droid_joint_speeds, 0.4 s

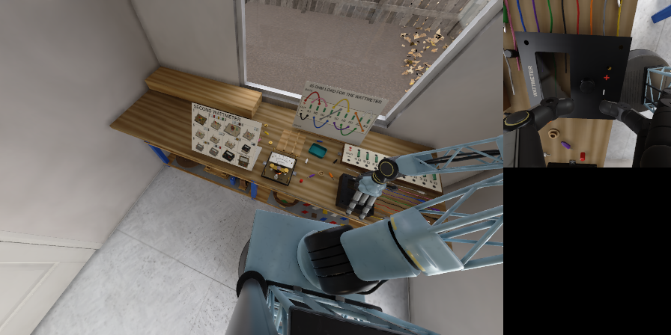R joints 65 39 33 136 -63 22 -146, 417 -252 841, 0 1 -100, -98 18 0, 39, tips 0 -32 158, 30 124 157, 0 30 160, -30 125 157. Torso joints 529. Base. Camera 5 215 1663, 48 10 -87, 20 -98 0

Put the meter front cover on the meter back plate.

[0.11, 0.03, 0.01, -0.05, 0.03, 0.03, -0.15, 0.74, 0.000, 0.000, 0.000, 0.000, 0.000, 0.000, 0.000, 0.000, 0.000, 0.000, 0.000, 0.000, 0.000, 0.000, 0.000, 0.000]
